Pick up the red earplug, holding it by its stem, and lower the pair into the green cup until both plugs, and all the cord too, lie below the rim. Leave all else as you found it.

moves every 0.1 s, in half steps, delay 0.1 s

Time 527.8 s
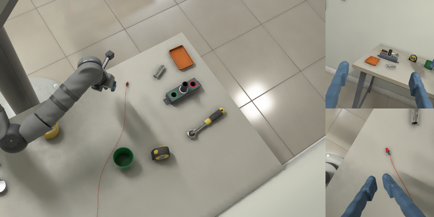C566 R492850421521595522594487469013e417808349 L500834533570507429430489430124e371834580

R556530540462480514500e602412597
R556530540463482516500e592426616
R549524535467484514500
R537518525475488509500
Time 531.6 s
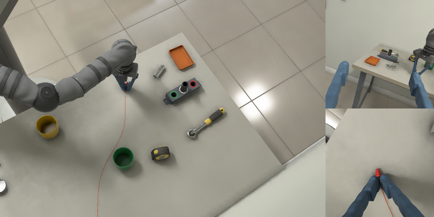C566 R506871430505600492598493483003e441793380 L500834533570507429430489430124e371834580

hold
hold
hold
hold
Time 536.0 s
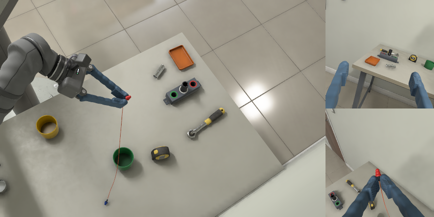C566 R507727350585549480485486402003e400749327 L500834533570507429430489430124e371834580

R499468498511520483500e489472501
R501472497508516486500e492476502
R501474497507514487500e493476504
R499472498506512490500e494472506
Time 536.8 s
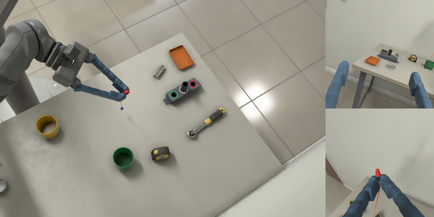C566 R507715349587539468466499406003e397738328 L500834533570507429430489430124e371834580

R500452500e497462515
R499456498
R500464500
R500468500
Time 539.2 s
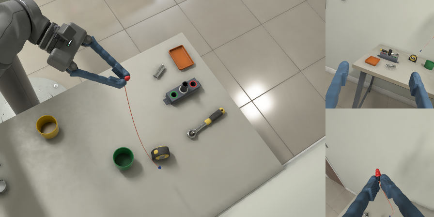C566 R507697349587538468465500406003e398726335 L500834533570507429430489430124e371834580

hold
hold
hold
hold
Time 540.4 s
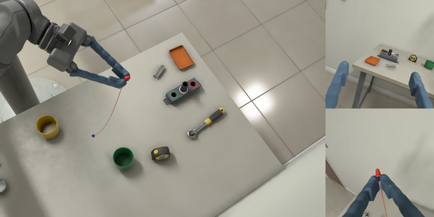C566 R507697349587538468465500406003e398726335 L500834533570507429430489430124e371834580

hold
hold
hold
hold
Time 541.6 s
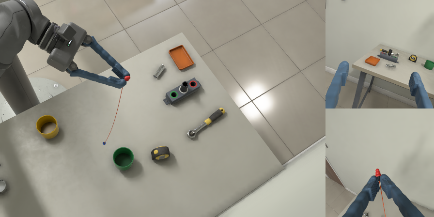C566 R507697349587538468465500406003e398726335 L500834533570507429430489430124e371834580

hold
hold
hold
hold
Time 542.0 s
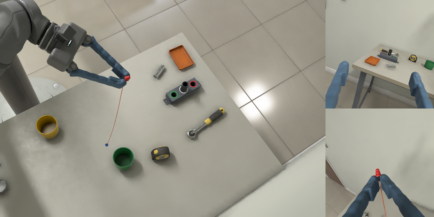C566 R507697349587538468465500406003e398726335 L500834533570507429430489430124e371834580

hold
hold
hold
hold
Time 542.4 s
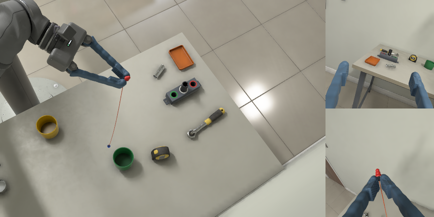C566 R507697349587538468465500406003e398726335 L500834533570507429430489430124e371834580

hold
hold
hold
hold
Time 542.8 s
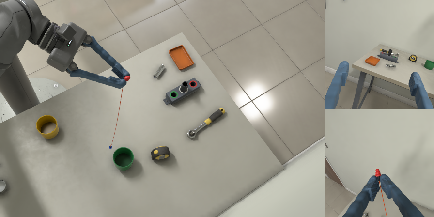C566 R507697349587538468465500406003e398726335 L500834533570507429430489430124e371834580

hold
hold
hold
hold
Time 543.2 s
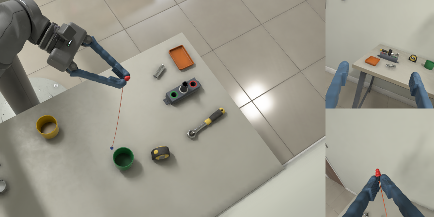C566 R507697349587538468465500406003e398726335 L500834533570507429430489430124e371834580

hold
hold
hold
hold
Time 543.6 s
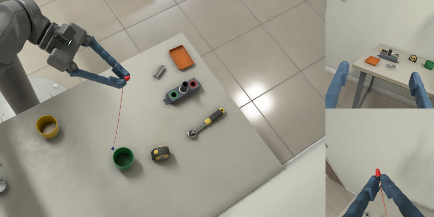C566 R507697349587538468465500406003e398726335 L500834533570507429430489430124e371834580

hold
hold
hold
hold
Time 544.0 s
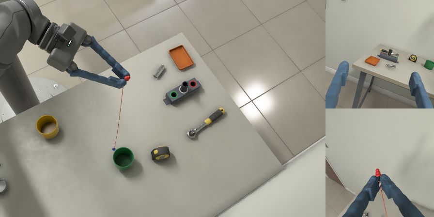C566 R507697349587538468465500406003e398726335 L500834533570507429430489430124e371834580

hold
hold
hold
hold
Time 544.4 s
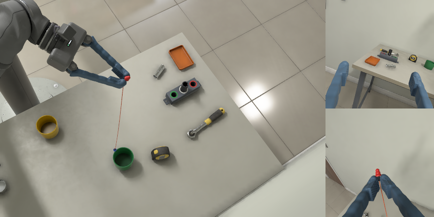C566 R507697349587538468465500406003e398726335 L500834533570507429430489430124e371834580

hold
hold
hold
hold
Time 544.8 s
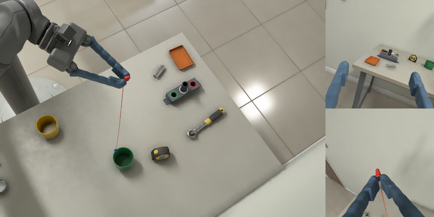C566 R507697349587538468465500406003e398726335 L500834533570507429430489430124e371834580

hold
hold
hold
hold
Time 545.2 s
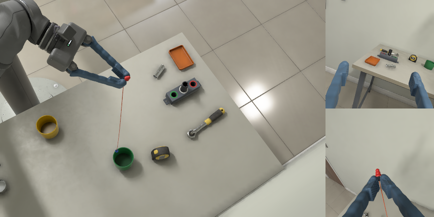C566 R507697349587538468465500406003e398726335 L500834533570507429430489430124e371834580

hold
hold
hold
hold
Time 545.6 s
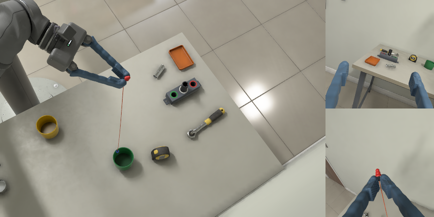C566 R507697349587538468465500406003e398726335 L500834533570507429430489430124e371834580

hold
hold
hold
hold
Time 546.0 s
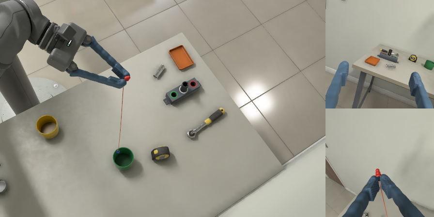C566 R507697349587538468465500406003e398726335 L500834533570507429430489430124e371834580

hold
hold
hold
hold
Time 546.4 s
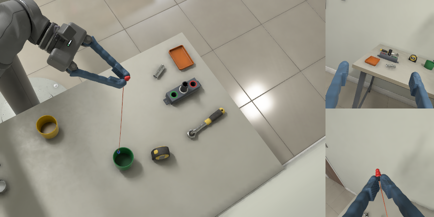C566 R507697349587538468465500406003e398726335 L500834533570507429430489430124e371834580

hold
hold
hold
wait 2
R502524499501500502500
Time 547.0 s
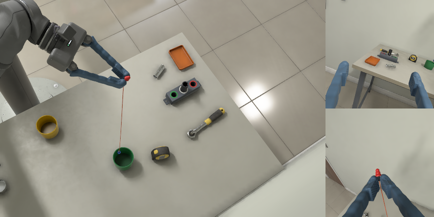C566 R507697349587538468465500406003e398726335 L500834533570507429430489430124e371834580

R503548498500500504500
R503566496501500506500
R503568496503500505500
R503568498503500505500
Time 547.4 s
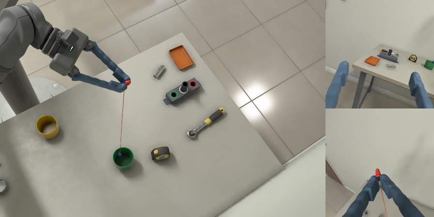C566 R507703349586539467465500406003e397729333 L500834533570507429430489430124e371834580

R503568498503500505500
R503570496502500508500
R503570496502500508500
R503570496502500508500
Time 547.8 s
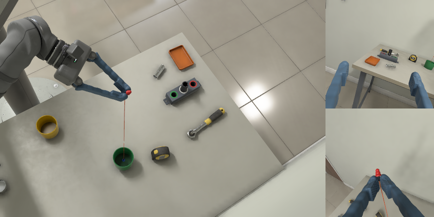C566 R508715349585543468465500406003e396735329 L500834533570507429430489430124e371834580

R503566498503500505500
R502546499502500503500
hold
hold
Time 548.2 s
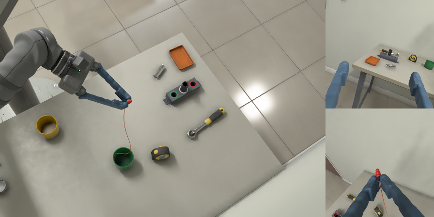C566 R508727348583546469465500406003e396740327 L500834533570507429430489430124e371834580

hold
hold
hold
hold
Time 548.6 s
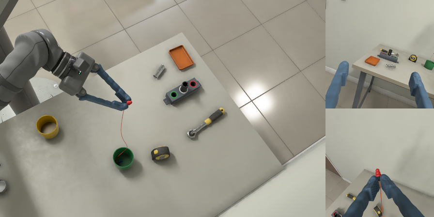C566 R508728348583546469465500406003e396740327 L500834533570507429430489430124e371834580

hold
hold
hold
hold
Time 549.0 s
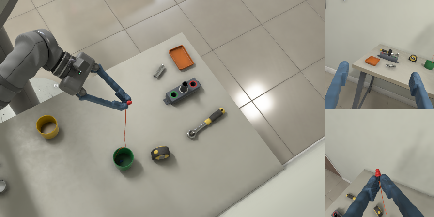C566 R508727348583546469465500406003e396740327 L500834533570507429430489430124e371834580

hold
hold
hold
hold
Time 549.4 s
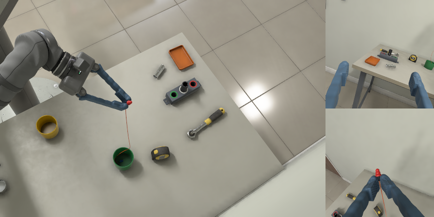C566 R508727348583546469465500406003e396740327 L500834533570507429430489430124e371834580

hold
hold
hold
hold
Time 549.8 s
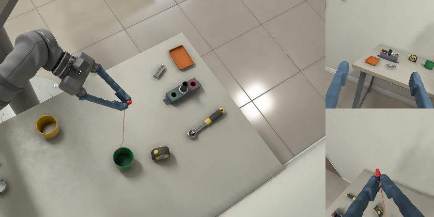C566 R508727348583546469465500406003e396740327 L500834533570507429430489430124e371834580

hold
hold
hold
hold
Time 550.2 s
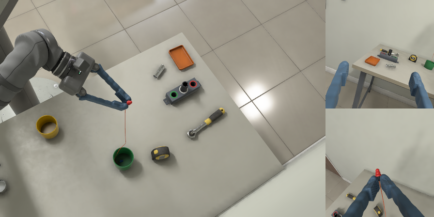C566 R508727348583546469465500406003e396740327 L500834533570507429430489430124e371834580

hold
hold
hold
hold
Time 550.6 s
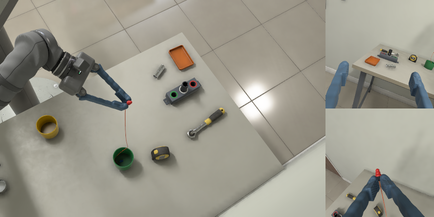C566 R508727348583546469465500406003e396740327 L500834533570507429430489430124e371834580

hold
hold
hold
hold
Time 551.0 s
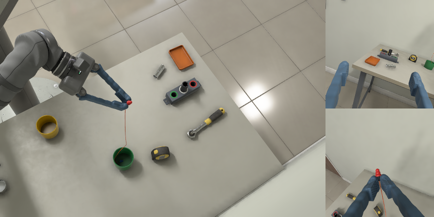C566 R508727348583546469465500406003e396740327 L500834533570507429430489430124e371834580

R502502495
R507512471505500502500
R511526446514500504500
R509536433515500503500
R498538439514500501500
